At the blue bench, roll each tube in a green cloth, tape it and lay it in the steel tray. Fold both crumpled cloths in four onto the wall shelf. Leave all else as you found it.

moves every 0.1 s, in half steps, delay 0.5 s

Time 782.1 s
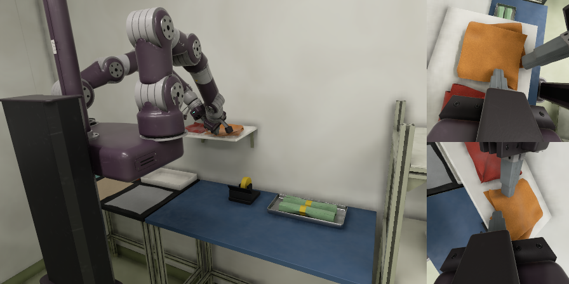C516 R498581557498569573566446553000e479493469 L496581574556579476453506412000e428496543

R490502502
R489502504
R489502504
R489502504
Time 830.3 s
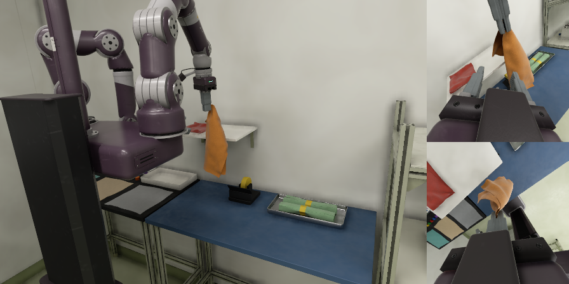C516 R491550528502600507554504416002e474453469 L470563530585521549531555422060e413482498

hold
hold
hold
R500498497500494500500
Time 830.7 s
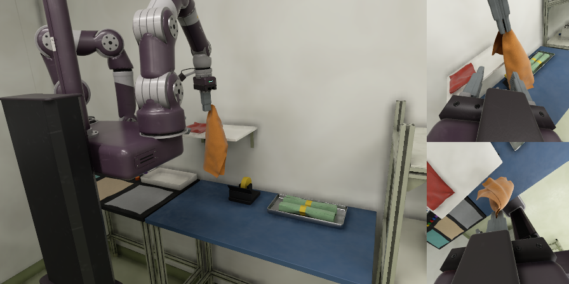C516 R491550528502600507554504416002e474453469 L470563530585521549531555422060e413482498

R500498497500486500500 L498500499500500500503e507502503
R501498498500480500500 Le512500507
R501500498500474500500
R503500497500470500500e502502501 L497500500e512500507
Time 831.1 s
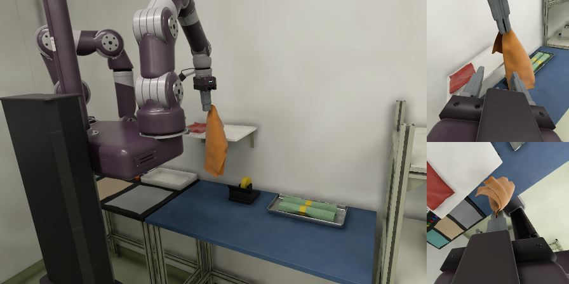C516 R491550528502600507554504416002e474453469 L470563530585521549531555422060e413482498

R503498497500470500500e501504498 L496500499500500500504e514500508
R503496497500470500500e501504498 Le512500507
R501496498500470500500 L498498499
R501498498501470498500
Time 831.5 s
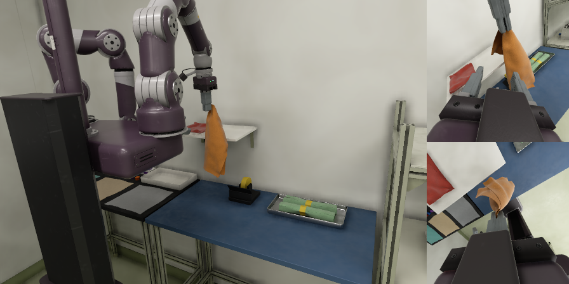C516 R491550528501600507563504423002e474453469 L469563530585522549531555422063e415482499

R503498497501470498500 L497500500500500500504
R503498497500470500500
R503498497500470500500
R503500497500470500500
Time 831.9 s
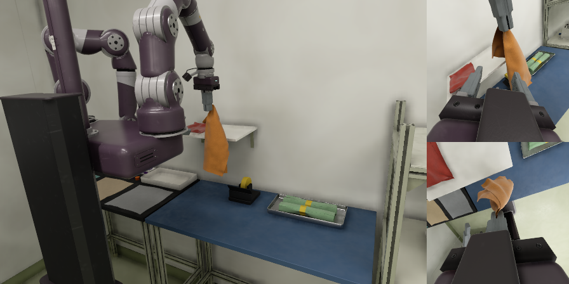C516 R492550528499600507581504441002e475453469 L469564530585522549531554422067e417482500

R501498496500470500500 L497500497500500500504
R501498496500470500500 L496500499
R501498498501470498500
R501498498501470498500 L497500500
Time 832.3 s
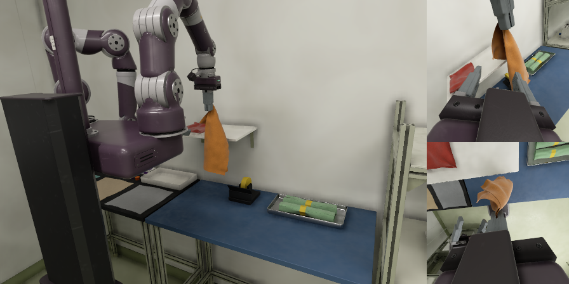C516 R493550528498600507591504458002e475453469 L469564530585522548531554422071e417482501

R503498497500468500500 L497500500500500500504
R503498497500468500500
R503498497500472500500
R501498498500478500500
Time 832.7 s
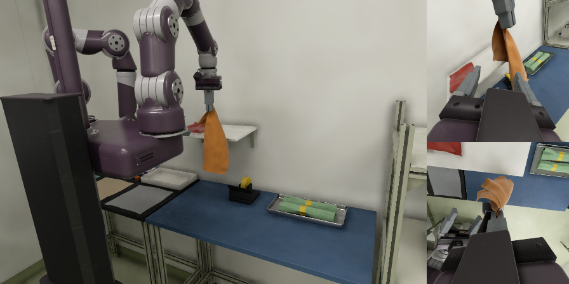C516 R494550528496600506598505482002e476454469 L469564531585522548531554422075e417483501

R500498497500482500500
hold
hold
hold
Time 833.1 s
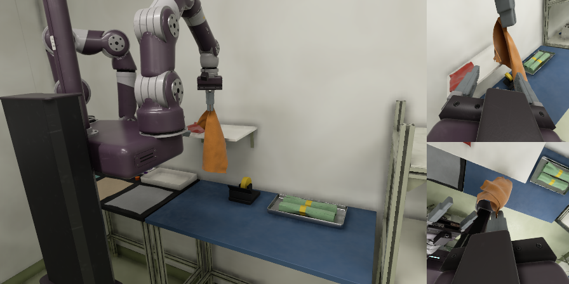C516 R495550527495600505600505503002e477454470 L469564531585522548531554422079e417483501

hold
hold
hold
hold
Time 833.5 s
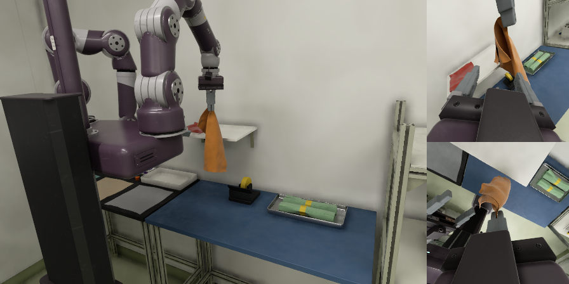C516 R495550527495600505599505513002e477454470 L469564531585522548531554422079e417483501

hold
hold
hold
hold
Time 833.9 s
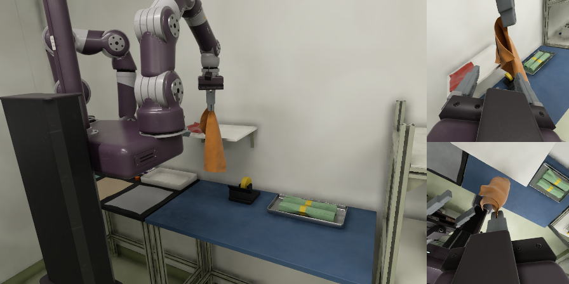C516 R495550527495600505599505513002e477454470 L469564531585522548531554422079e417483501

hold
hold
hold
hold
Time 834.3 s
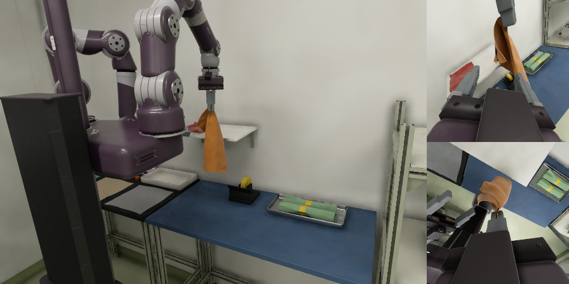C516 R495550527495600505599505513002e477454470 L469564531585522548531554422079e417483501

hold
hold
hold
hold
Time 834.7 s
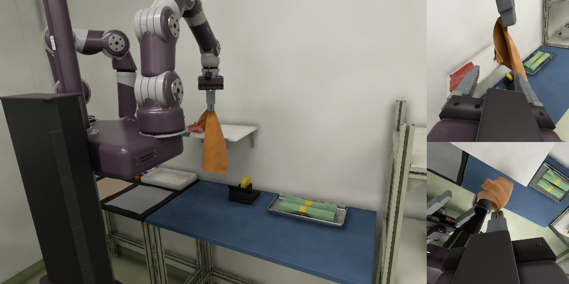C516 R495550527495600505599505513002e477454470 L469564531585522548531554422079e417483501

hold
hold
hold
hold
hold
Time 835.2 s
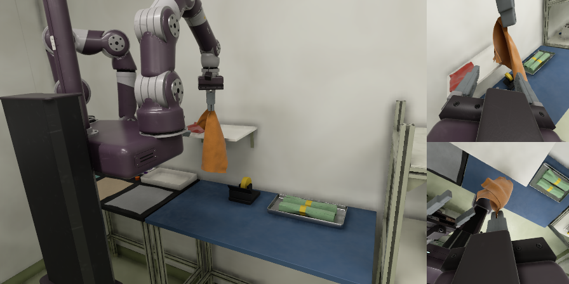C516 R495550527495600505599505513002e477454470 L469564531585522548531554422079e417483501

hold
hold
hold
hold
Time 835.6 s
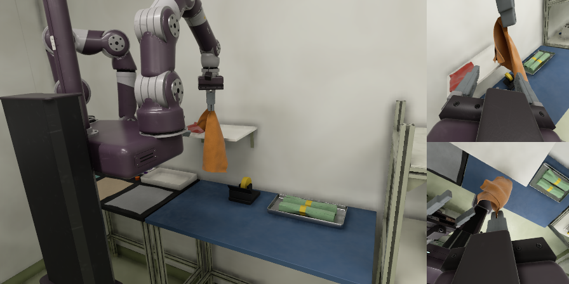C516 R495550527495600505599505513002e477454470 L469564531585522548531554422079e417483501

hold
R498498499500506500500 L498498499500498500497
R498498499500512500500 L501496498498496499500
R496498499500520500500 L504494498497496497495
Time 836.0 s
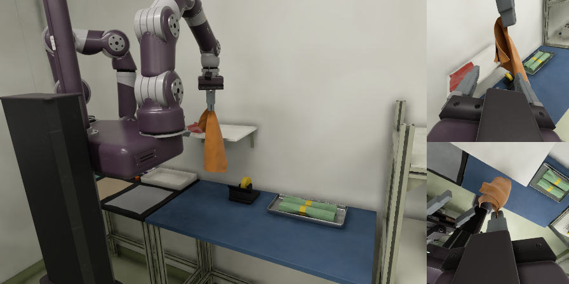C516 R495550527495600505599505513002e477454470 L469564531585522548531554422079e417483501

R494498498501526498500 L508494496495494496488
R494498498500528500500 L508494499494494498500
R494498498500530500500 L508492496494494498494
R494498501500530500500 L507492498494492498500
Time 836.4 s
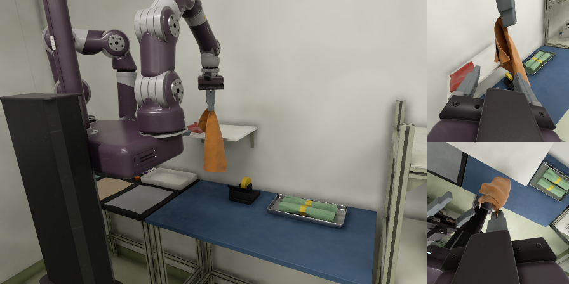C516 R495550528495600505600505508002e477454470 L469564531584522549532554422076e417483501

R496498499500530500500 L507494498494492498494
R496498499500530500500 L508492499494494498500
R496498499500530500500 L510492498494494498493
R494498498500530500500 L507494498494494498500
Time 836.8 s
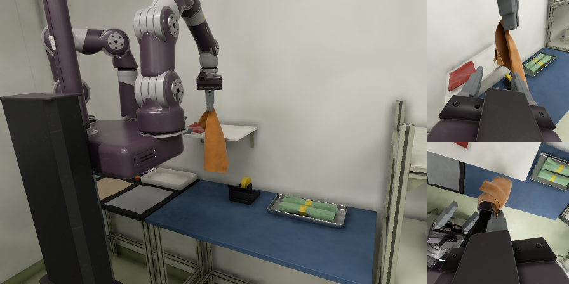C516 R494550528496600506599505490002e477454470 L471563531583522552535551421058e418482499

R494498498500530500500 L507494498494494498494
R494498498500530500500 L507492498496494499500
R496498499500528500500 L508492496496494499497
R496498499500524500500 L505494497497494497500
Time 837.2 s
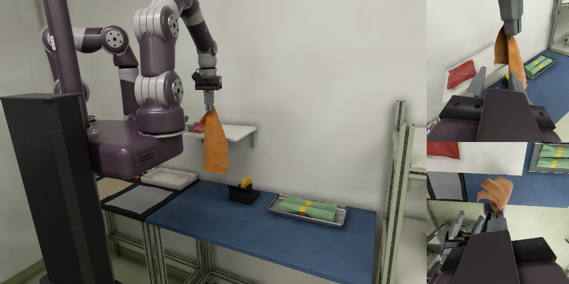C516 R494550528498600506595504468002e476454469 L473562531580523555540546421045e419480496

R496498499500518500500 L504494498497496497500
hold
hold
hold
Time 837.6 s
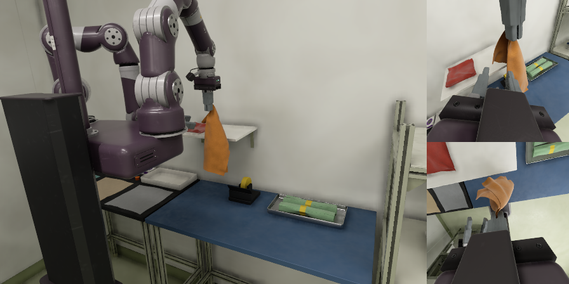C516 R493550528499600507585504448002e475453469 L475561531578525558545543421036e419479494

hold
hold
hold
hold
